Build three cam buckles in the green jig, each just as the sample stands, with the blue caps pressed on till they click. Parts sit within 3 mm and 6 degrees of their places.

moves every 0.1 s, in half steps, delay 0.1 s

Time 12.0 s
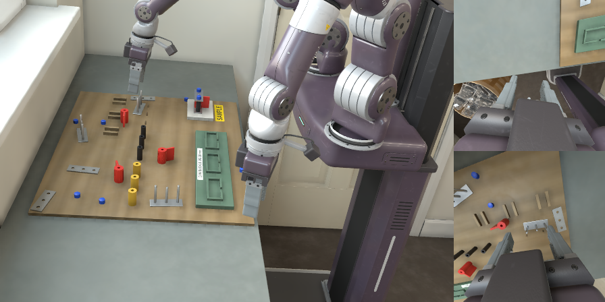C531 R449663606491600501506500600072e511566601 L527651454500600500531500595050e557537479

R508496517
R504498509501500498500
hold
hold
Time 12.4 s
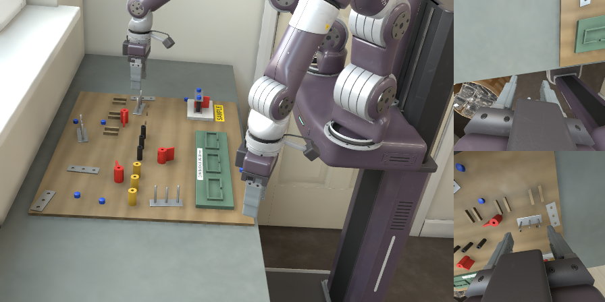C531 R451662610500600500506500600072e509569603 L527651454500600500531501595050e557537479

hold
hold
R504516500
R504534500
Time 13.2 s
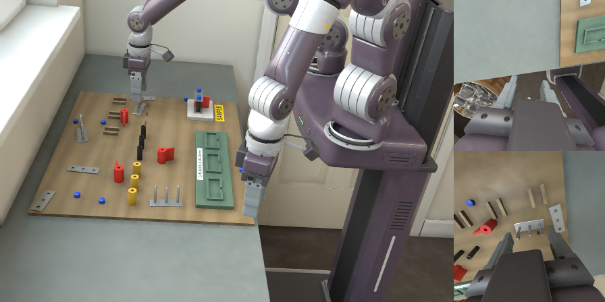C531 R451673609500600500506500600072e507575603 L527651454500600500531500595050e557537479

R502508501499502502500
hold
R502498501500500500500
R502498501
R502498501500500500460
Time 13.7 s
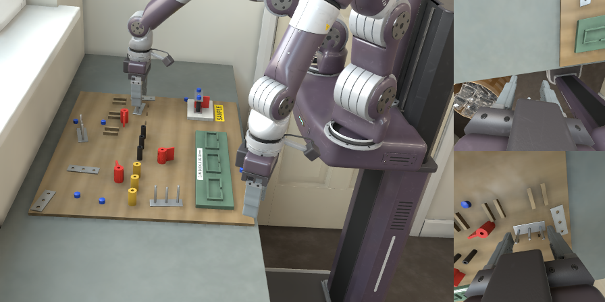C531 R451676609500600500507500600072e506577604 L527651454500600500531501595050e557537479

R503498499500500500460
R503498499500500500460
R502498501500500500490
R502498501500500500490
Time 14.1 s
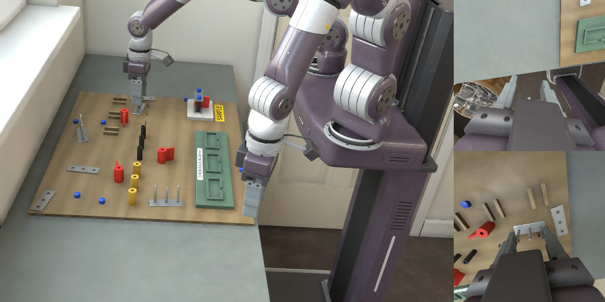C531 R451676609500600500507500600057e506577604 L527651454500600500531500595050e557537479

R502498501500500500490
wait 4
R502482501
R503460499
R505430496
R514410490500498500500
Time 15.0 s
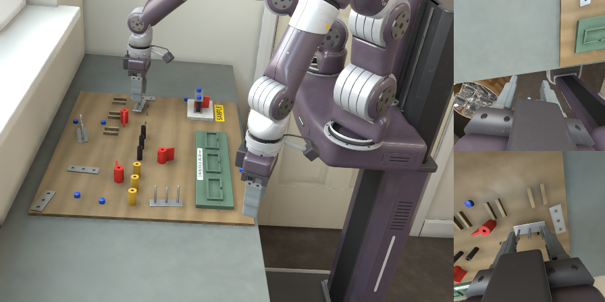C531 R451672609500600500507500600057e507574603 L527651454500600500531501595050e557537479

R543420468
R571444445498496499500
R589470433
R595488427499496497500
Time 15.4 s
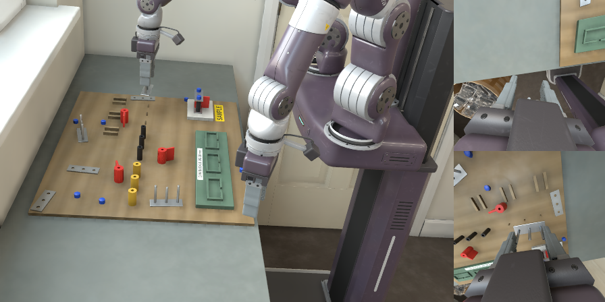C531 R459656603499600500505500600057e516559599 L527651454500600499531500595050e557537479

R595496427499494497500
R595498427499494497500
R596498428499494497500
R595498430499494497500
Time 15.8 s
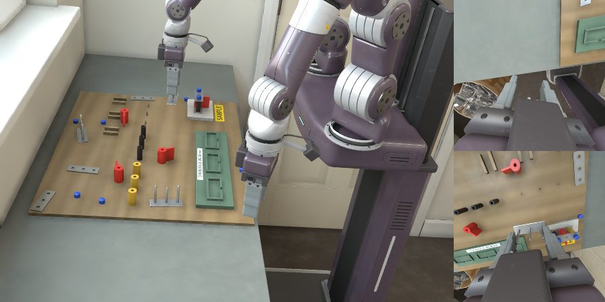C531 R480655586499600500501500600057e527547591 L527652454500600500531500595050e557537479

R593502430
R588508434498496499500
R574522445498496499500
R559536459
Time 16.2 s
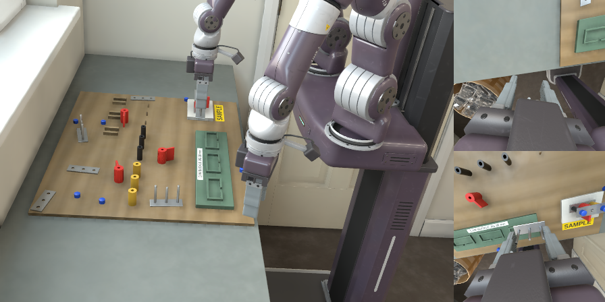C531 R500656571500600500498500600057e538542582 L527652454500600500531500595050e557537479

R536542475498498499500
R515542491
R506532499
R504520500
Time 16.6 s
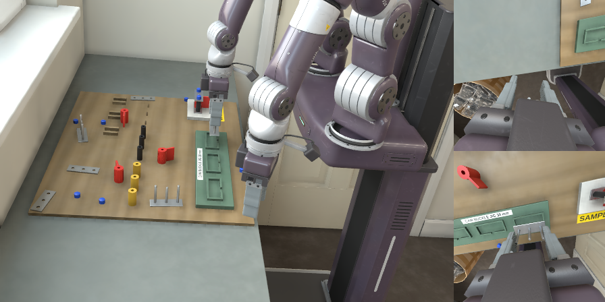C531 R508665564500600500496500600057e536546577 L527652453500600500531500595050e557537479

hold
R502500501
hold
hold
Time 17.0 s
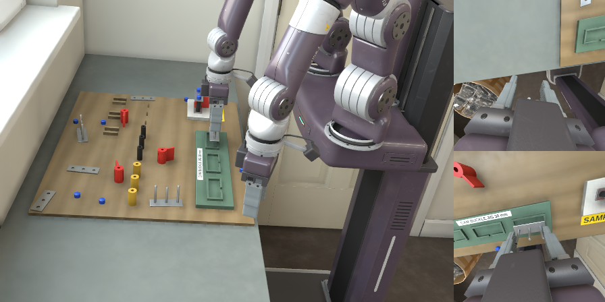C531 R508668564500600500496500600057e534547576 L527652454500600500531500595050e557537479

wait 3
R499504502
R497512501
R497516501
R499516502500498500500
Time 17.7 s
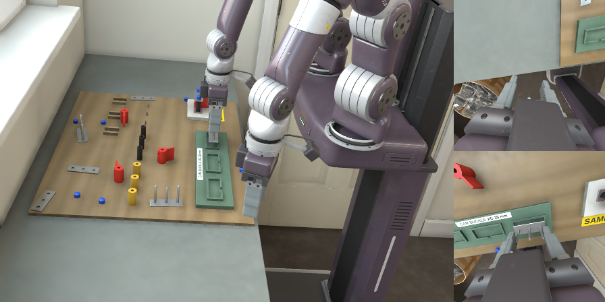C531 R507669564500600500496500600057e533549575 L527652454500600500531500595050e557537479

R499512502
R501508503e487504494 Le502500501
hold
hold
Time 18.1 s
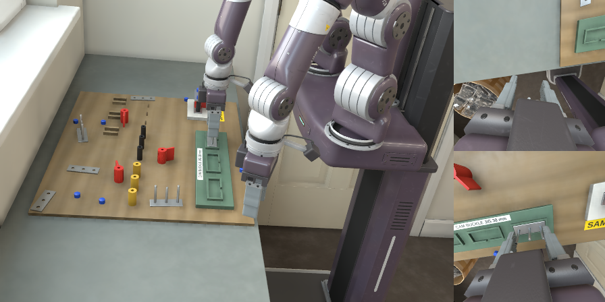C531 R507672564501600500495500600057e530551574 L527652454500600500531500595050e557537480

hold
hold
R502502501
R502506501
R502506501
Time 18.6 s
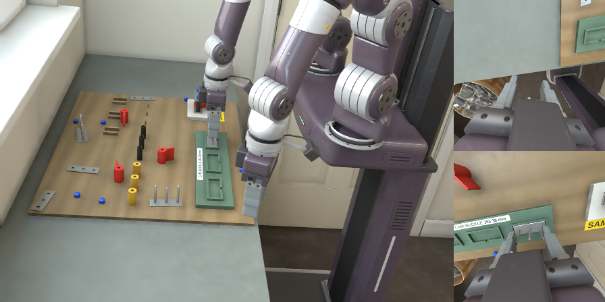C531 R507673564500600500495500600057e530551574 L527651453500600500531500595050e557537480

hold
hold
R502498501
hold
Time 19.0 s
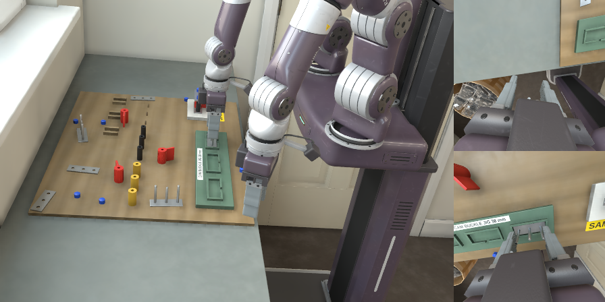C531 R507673564500600500495500600057e529551574 L527651454500600500531500595050e557537480

hold
hold
R502498501500500500511
hold
hold
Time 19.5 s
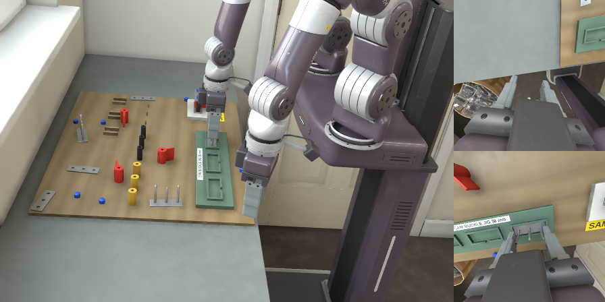C531 R507673564501600500495500600058e529551574 L527652454500600500531500595050e557537480

hold
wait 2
R503484502500500500504
R496468502
R466456502500498504500
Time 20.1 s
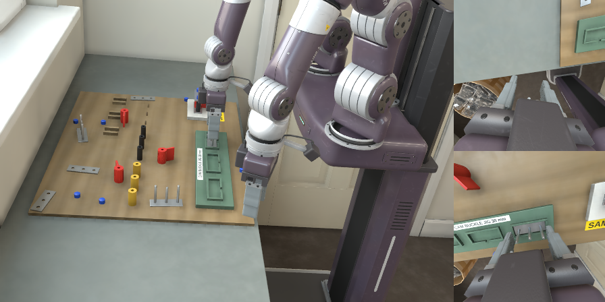C531 R507672564501600500495500600069e530550574 L527652453500600500531500595050e557537480

R432452500499496509500
R404468499499494513500
R387488501499492516500
R380496501498490518500
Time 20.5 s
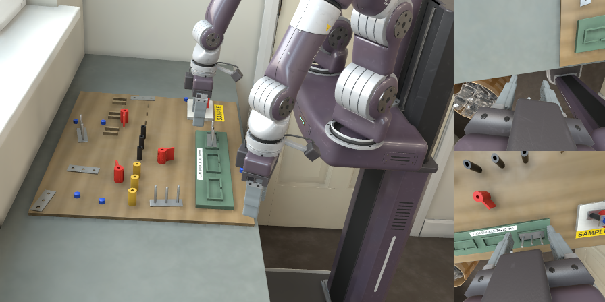C531 R493663564495600499492500600072e531548577 L527651454500600500531500595050e557537480

R378498500497488520500
R380498501496488521500
R380498501497490524500
R378498500497490524500
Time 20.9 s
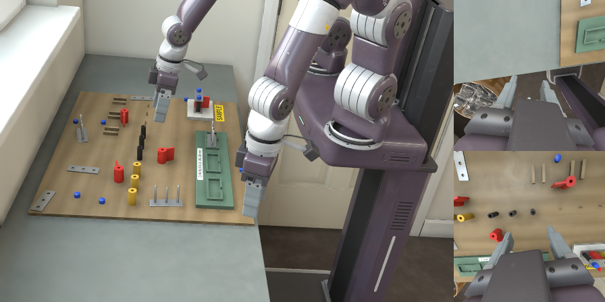C531 R466662564482598497484500599072e521555579 L527652453500600500531500595050e557537480

R381498499496490521500
R381498499496490518500
R385500499496490518500
R401508500495492516500
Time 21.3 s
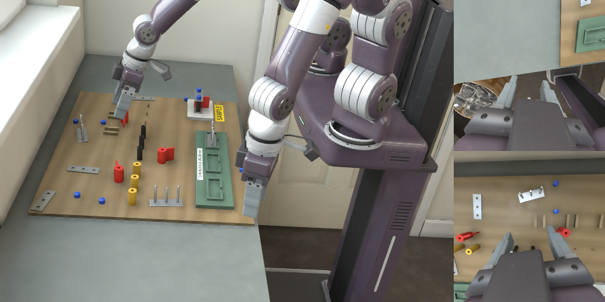C531 R439662564469595493477500597072e512567580 L527652453500600500531501595050e557537480

R425514500498496511500
R452516498497498508500
R476516497
R491508499
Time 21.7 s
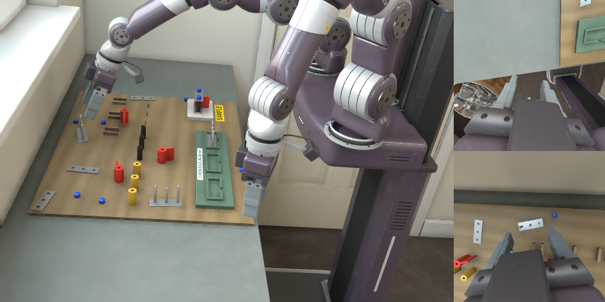C531 R421665563462592489473500596072e505582581 L527652454500600500531501595050e557537480

hold
hold
hold
hold
R497510501
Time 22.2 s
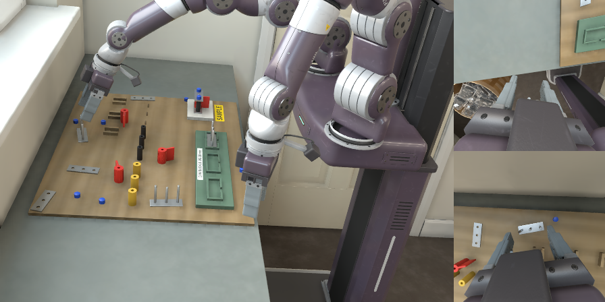C531 R420666563461591489473500596072e504584581 L527652454500600500531500595050e557537480

R491522499502498501500
R489532498
R489536498500498500500
R493528500
